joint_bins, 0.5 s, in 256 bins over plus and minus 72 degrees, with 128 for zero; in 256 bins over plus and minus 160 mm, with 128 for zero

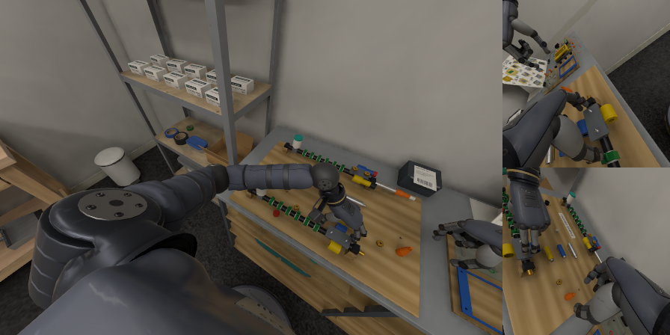R joints 65 76 -68 120 79 -55 9, 482 -276 200, 0 0 -100, 82 57 0, 25, tips 15 19 124, 15 75 126, 6 43 74, -10 40 66, -22 39 60. L joints 48 19 -62 102 64 -70 -20, 438 -65 100, 3 -2 -100, -6 100 -2, 81, tips 15 2 124, 24 -94 125, 6 -94 126, -10 -42 57, -22 -41 52. Torso joints 784. Base. Head 35 49. Camera 115 43 633, 54 38 -75, 57 -82 0

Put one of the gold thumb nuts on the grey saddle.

128 128 128 128 128 128 128 65 128 128 128 128 128 128 128 128 128 128 128 128 128 128 128 125 155 143 150 131 124 148 212 128 128 128 128 128 128 128 128 128 128 129 131 128 129 131 128 128 128 128 128 128
